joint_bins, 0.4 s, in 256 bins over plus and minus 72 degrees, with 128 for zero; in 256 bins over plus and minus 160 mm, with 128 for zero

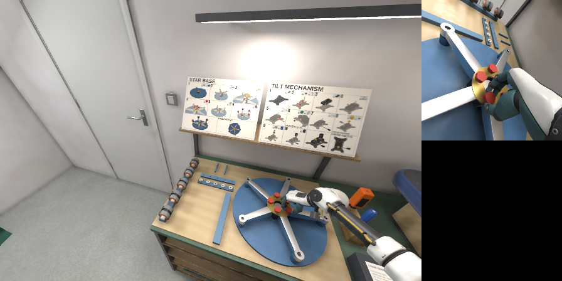R joints -10 57 89 80 -48 -40, 381 -490 113, 0 0 -100, 88 47 0, 19, tips 14 30 124, 25 65 125, 6 64 124, -10 40 60, -21 41 54. Torso joints 437. Base. Head -13 35. Camera 76 -27 817, 80 -18 -58, -22 -98 0

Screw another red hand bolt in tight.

117 119 141 66 137 213 11 128 119 133 128 132 130 128 132 130 128 129 126 127 128 126 128 128 128 128 128 128
